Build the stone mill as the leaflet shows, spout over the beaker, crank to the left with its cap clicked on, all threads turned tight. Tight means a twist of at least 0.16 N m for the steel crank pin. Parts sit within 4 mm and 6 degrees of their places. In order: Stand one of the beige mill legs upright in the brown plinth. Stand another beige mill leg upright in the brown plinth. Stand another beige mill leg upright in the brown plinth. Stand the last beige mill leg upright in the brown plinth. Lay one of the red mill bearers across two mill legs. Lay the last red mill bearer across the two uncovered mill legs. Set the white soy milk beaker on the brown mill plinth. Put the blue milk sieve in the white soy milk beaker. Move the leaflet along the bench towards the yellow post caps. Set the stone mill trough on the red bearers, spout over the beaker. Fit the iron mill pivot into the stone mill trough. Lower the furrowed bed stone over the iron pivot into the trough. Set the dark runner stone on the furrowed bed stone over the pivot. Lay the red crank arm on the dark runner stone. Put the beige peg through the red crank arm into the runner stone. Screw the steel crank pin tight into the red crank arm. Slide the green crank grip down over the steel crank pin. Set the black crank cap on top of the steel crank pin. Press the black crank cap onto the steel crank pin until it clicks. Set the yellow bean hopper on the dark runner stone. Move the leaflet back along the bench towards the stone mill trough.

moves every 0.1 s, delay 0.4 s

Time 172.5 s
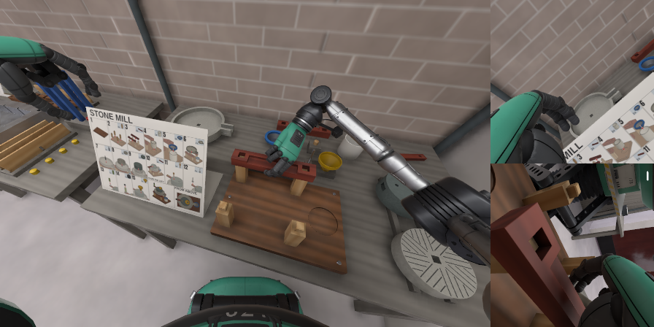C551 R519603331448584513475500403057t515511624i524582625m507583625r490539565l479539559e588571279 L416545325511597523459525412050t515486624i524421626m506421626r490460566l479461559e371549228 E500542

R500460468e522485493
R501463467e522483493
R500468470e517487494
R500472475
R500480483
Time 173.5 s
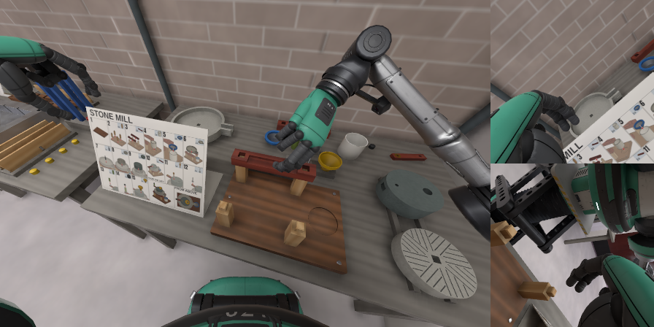C551 R520570311448584514474501403057t515511624i524582625m507583625r490540566l479539559e600561276 L416545325511597523459525412050t515486624i524421626m506421626r490460566l479461559e371549228 E500542

B494494517
B488486535
B482479552
B480475561
R502499497 B479475562
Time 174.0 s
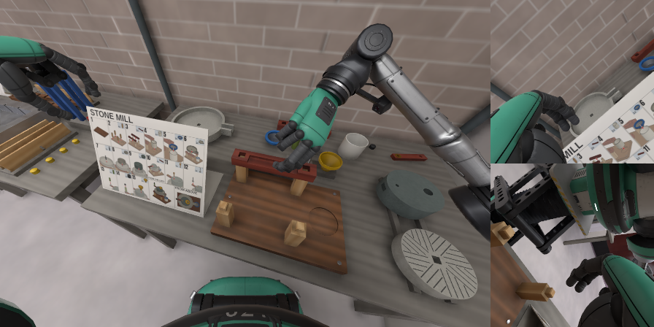C551 R519570311448584514475500403057t515511624i524582625m507583625r490540566l479539559e600561276 L416545325511597523459525412050t515486624i524421626m506421626r490460566l479461559e371549229 E500542

B482478554
B487485539
B494493519
hold
hold
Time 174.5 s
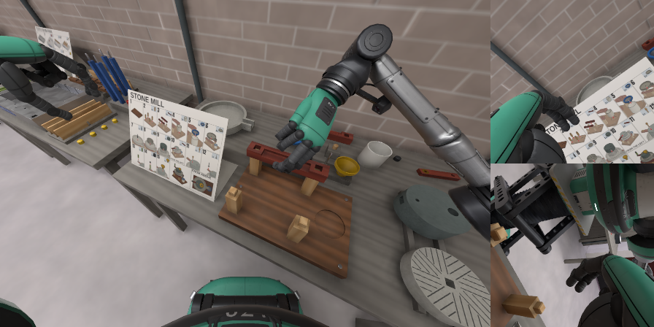C551 R519570311448584514475500403057t515511624i524582625m507583625r490540566l479539559e600561276 L416545325511597523459526413050t515486624i524421626m506421626r490460566l479461559e370549233 E500542

hold
hold
hold
R501501499 L501501499
R500508501e495516502 L500508501e501513505
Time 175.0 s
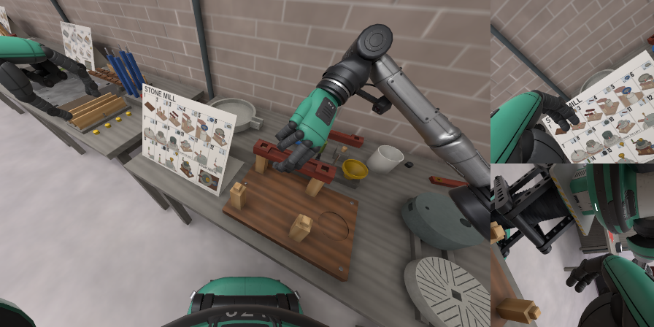C551 R519570311448584514475500403057t515511624i524582625m507583625r490540566l479539559e600561276 L416545325511597523459526412050t515486624i524421626m506421626r490460566l479461559e371549228 E500542

R499516501499500500500e491531504 L499516502499500500500e503526509
R499524501e490541505 L499524502e504538512
R500527502e492540504 L500527502e505542511
R501528500e495538504 L500528501e505541510
R500524499500500500500e496535506 L500524500e504536510
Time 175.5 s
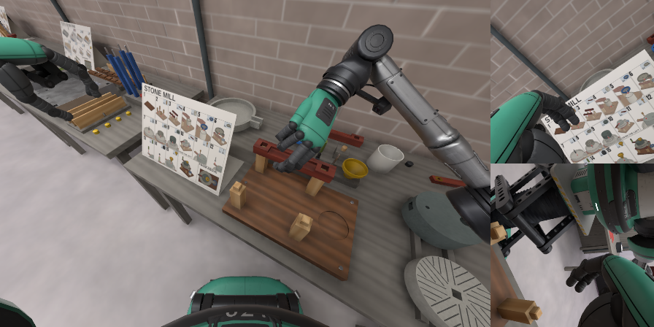C552 R519570310448584514475500403057t515511624i524582625m507583625r490540566l479539559e599561276 L416545324511597523459525412050t515486624i524421626m506421626r490460566l479461559e371549228 E500542

R500523500e496534507 L500523500e503535511
R500522500e496533508 L500522500e503534511
R500522500e497533507 L500522500e503534511
R500521499e497532508 L500520499e502532511
R500521499e496533508 L500521499e502533512
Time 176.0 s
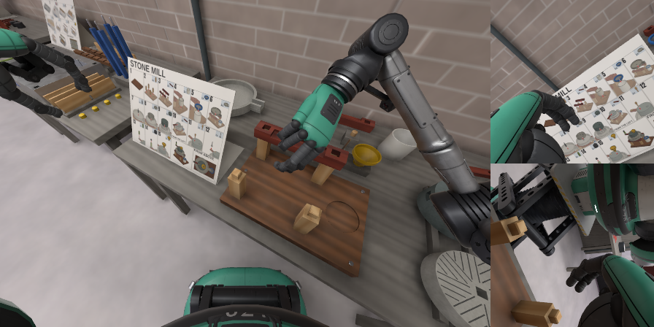C555 R519570304448584513474499403057t515511624i524582625m507583625r490540566l479539559e596567271 L416545319511597522459525412050t515486624i524421626m506421626r490460566l479461559e374555227 E500542

R500521499e496533509 L500521499e503534513
R500519500e496532510 L500519499e502533514
R500514499e495530513 L500513498e500528515
R500505499501500500500e495520511 L500505498501500500500e500518512
R500500498e496509506 L500499498e500507507
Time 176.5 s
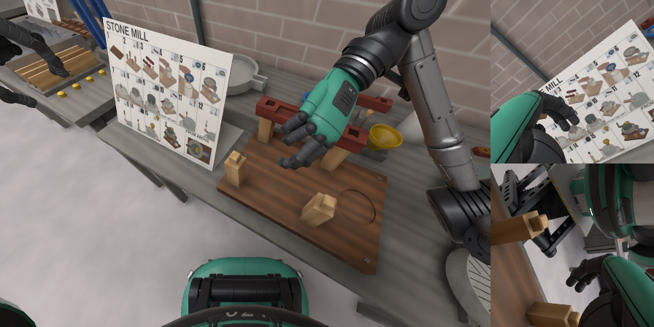C559 R519566298448584513474499403057t515511624i524582625m507583625r490540566l479539559e594570268 L416541312511597522459525412050t515486624i524421626m506421626r490460566l479461559e375559226 E500542

Re498500500
hold
hold
hold
R501492512499506499500t500501500e508486505
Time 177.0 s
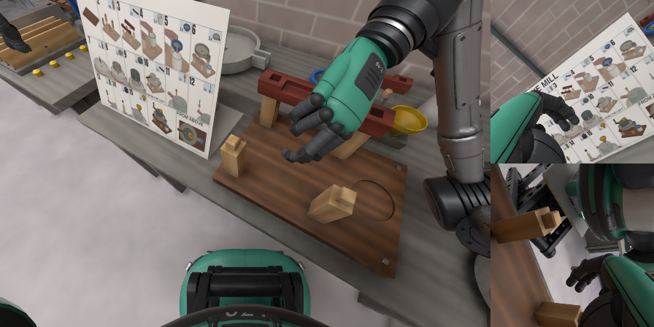C562 R519558291448584514474500403057t515511624i524582625m507583625r490540566l479539559e592569267 L416533305511597523459526413050t515486624i524421626m506421626r490460566l479461559e376557226 E500542

R502483523499513497500t500506500i500497500m499497500r500500499e516471509
R503477532500518496500t500501500i500499500m500499500r500500501e519462511
R503478533500520497500t500505500i500498500m500498500r500500499e516464509
R505478533499520497500t500498500i500501500m500501500r500500501e509472508
R506480532499520498500m499500500e503479507
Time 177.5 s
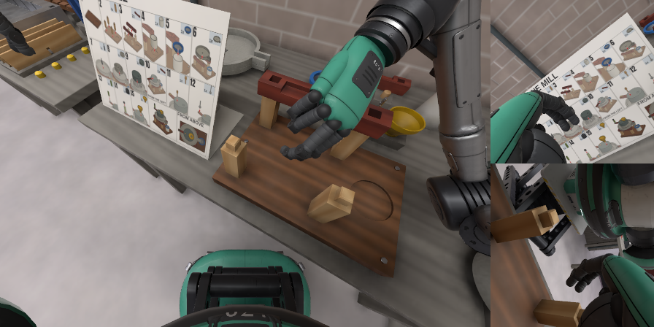C562 R520557294450585516469500405057t515511624i524582625m507583625r490540566l479539559e593568267 L416534306511597523459526413050t515486624i524421626m506421626r490460566l479461559e376558226 E500542

R507482531499519498500m500501500
R508485529499519498500t500499500
R509485529498519498500
R510486529498519499500
R510487528498519499500
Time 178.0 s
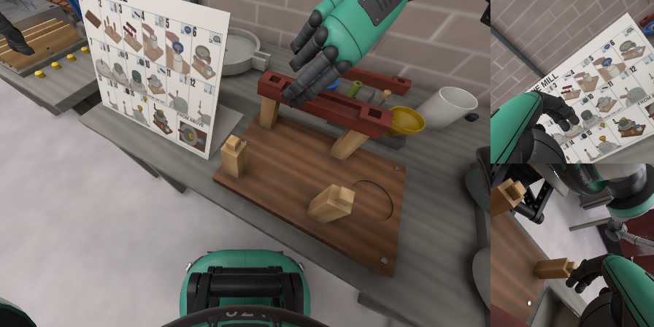C562 R522547311463588530439501420054t515513624i524581625m506581625r490540566l479539559e599552273 L416534306511597523459526413050t515486624i524421626m506421626r490460566l479461559e376558226 E500542

R511488527498519499500m500499500
R512488527498519499500
R513489528498519500500
R514490527498519500500
R515490527497520500500
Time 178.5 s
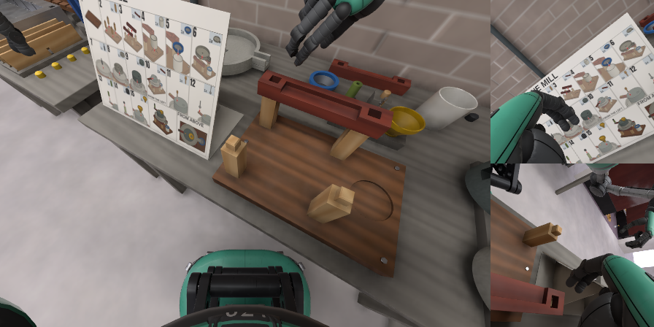C562 R528540326477590536417501444054t515512624i524582625m506582625r490540566l479539559e598546275 L416534306511597523459526413050t515486624i524421626m506421626r490460566l479461559e376558226 E500542

R515490525497519500500
R515491524498519501500
R516493524498519501500
R517494524497519501500
R517494523497518502500
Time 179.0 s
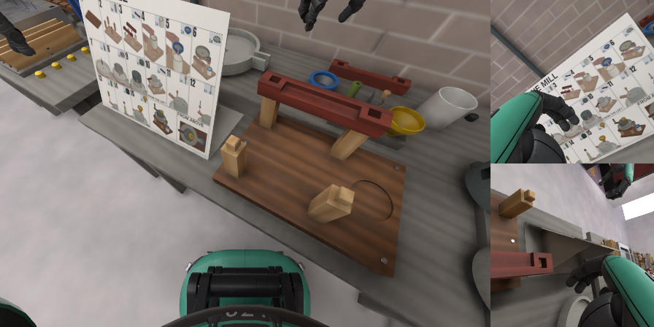C562 R534535339489592537404500472054t515512624i524582625m506581625r490540566l479539559e598541277 L416534306511597523459526413050t515486624i524421626m506421626r490460566l479461559e376558226 E500542

R517495522497518502500
R518496521497519502500
R519497521497519502500
R519499520497519502500
R519499520497518502500
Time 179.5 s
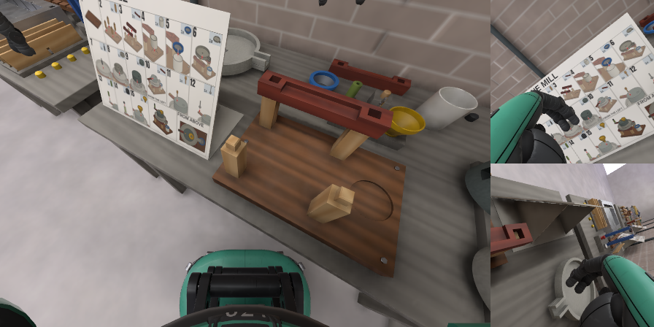C562 R544531352500594534400497508054t515512624i524582625m506581625r490540566l479539559e597537279 L416534306511597523459526413050t515486624i524421626m506421626r490460566l479461559e376558226 E500542

R520500519497519502500
R521501519497519503500
R521502518498519503500
R521503517497519503500
R521505516497519503500
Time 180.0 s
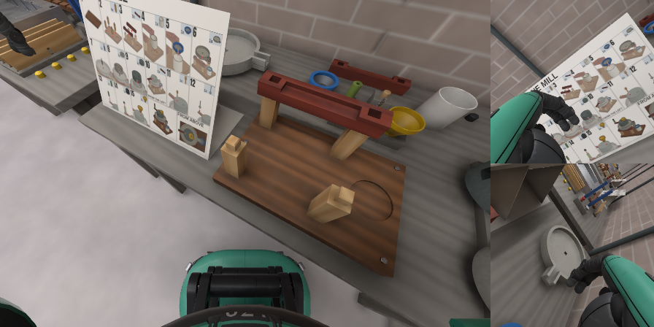C562 R554531363506596527408495540054t515512624i524582625m506581625r490540566l479539559e596534279 L416534306511597523459526413050t515486624i524421626m506421626r490460566l479461559e376558226 E500542

R521506515497518503500
R522507515498518503500
R522507515498519503500
R522509514498519503500
R521511512497518503500
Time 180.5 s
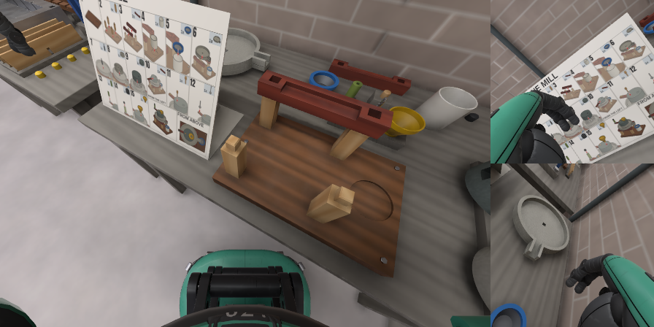C562 R563532370509598520425493566054t515512624i524582625m506581625r490540566l479539559e596532280 L416534306511597523459526413050t515486624i524421626m506421626r490460566l479461559e376558226 E500542

R522513511497518503500
R522514511498519503500
R523515511498519503500
R523517510498519503500
R522518509498519503500
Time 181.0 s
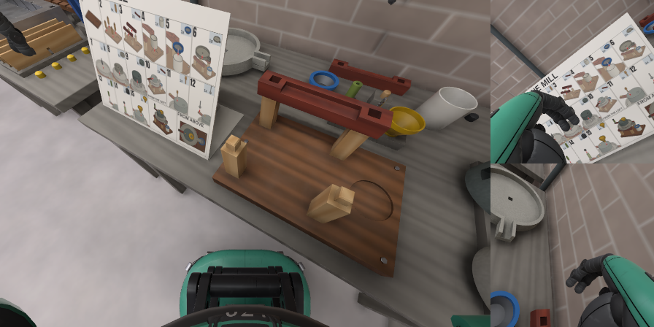C562 R575537378508599511453494588054t515512624i524582625m506581625r490540566l479539559e596531280 L416534306511597523459526413050t515486624i524421626m506421626r490460566l479461559e376558226 E500542

R522520508498519502500
R522522507498518502500
R521524507498518502500
R521526506498518502500
R521527505499518502500
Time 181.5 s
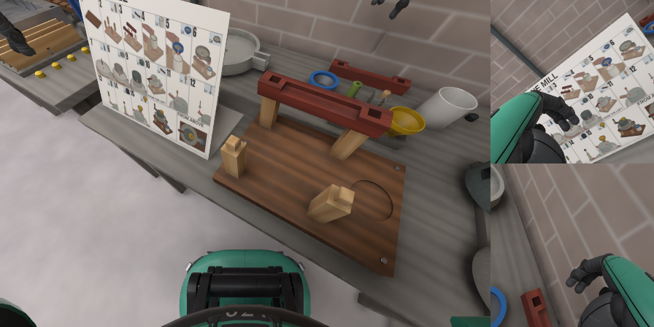C562 R585545382506600506482495598054t515512624i524582625m506581625r490540566l479539559e595533280 L416534306511597523459526413050t515486624i524421626m506421626r490460566l479461559e376558226 E500542

R520530504499518502500
R520533503499519501500
R519537503499518501500
R518539502499517501500e498509500
R516536501499515500500
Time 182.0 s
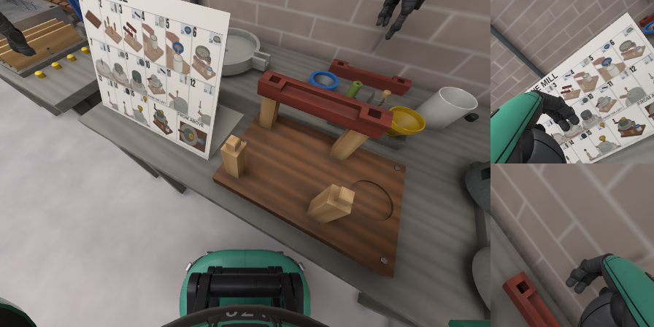C562 R597559386503600501517498599054t515512624i524582625m506581625r490540566l479539559e594535281 L416534306511597523459526413050t515486624i524421626m506421626r490460566l479461559e376558226 E500542

R513529500500512500500
R507517500500507500500
hold
R500500500
hold
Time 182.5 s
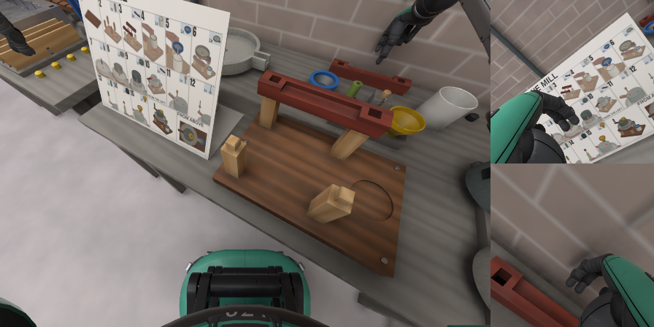C562 R606575387501600499543501590054t515512624i524582625m506581625r490540566l479539559e593540281 L416534306511597523459526413050t515486624i524421626m506421626r490460566l479461559e376558226 E500542

hold
R499510500
R499521499501500499500
R500528499
R501525499
R500520500
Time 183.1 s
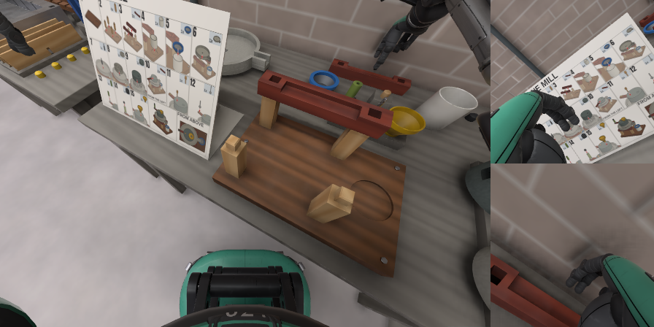C562 R607580387501600499548500588054t515512624i524582625m506581625r490540566l479539559e592541281 L416534306511597523459526413050t515486624i524421626m506421626r490460566l479461559e376558226 E500542

R500516499
R500509500
hold
hold
hold
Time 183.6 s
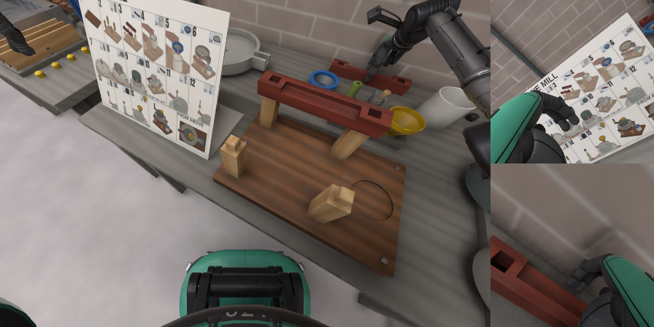C562 R607590386502600500548499588054t515512624i524582625m506581625r490540566l479539559e592546280 L416534306511597523459526413050t515486624i524421626m506421626r490460566l479461559e376558226 E500542

hold
hold
R499499500
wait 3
Rt500503500i500497500m500497500
Rt500505500i500495500m500495500
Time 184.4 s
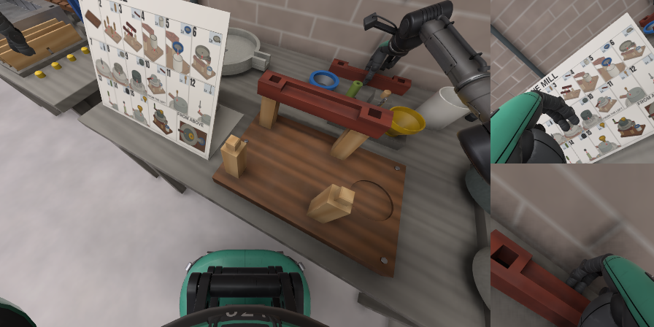C562 R607593387502600500548499588054t515512624i524582625m506581625r490540566l479539559e592547280 L416534306511597523459526413050t515486624i524421626m506421626r490460566l479461559e376558226 E500542

Ri500495500m500495500
Rt500504500i500495500m500495500
Rt500504500i500495500m500495500
Rt500504500i500495500m500499500
Rt500499500i500499500
Rt501516497i499493499m500493498r500500498l500501499
Rt503532491i498485496m499484495r500500497l500500498
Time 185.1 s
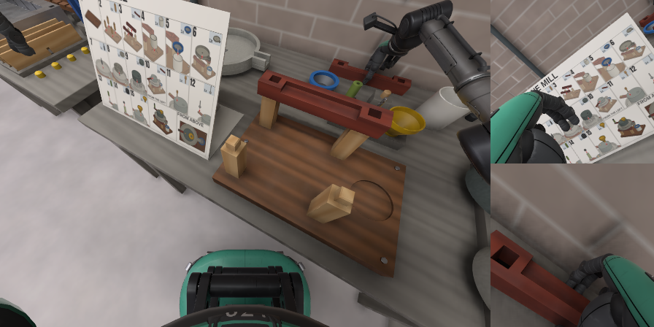C562 R607593387502600500548499588044t515517624i524576625m506576625r490540566l479539559e592547280 L416534306511597523459526413050t515486624i524421626m506421626r490460566l479461559e376558226 E500542

Rt504543483i498479494m499479492l501500497
R500498500t504541484i498479494r500500497l501501497
R500490499t505543483i498477493m499478492r500500497l501501497
R500481498r500500497
R500469491500500500500r500500497l500500498
R501462483
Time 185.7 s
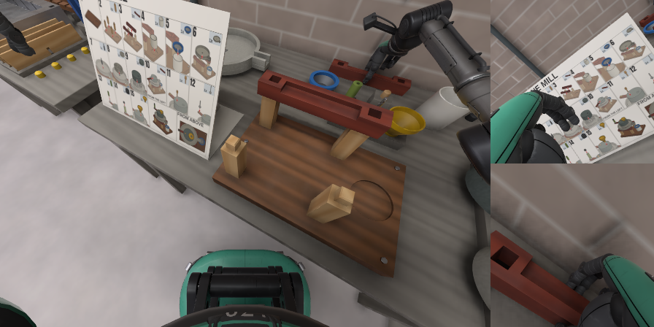C562 R607593387502600500548499588038t515520624i524573625m506573625r490540564l479539557e592547280 L416534306511597523459526413050t515486624i524421626m506421626r490460566l479461559e376558226 E500542

R501457476r500501497l500500498e526491483
R501455474e525489482
R500453476e519487486
R500454483r500501498l500501499
R499469504
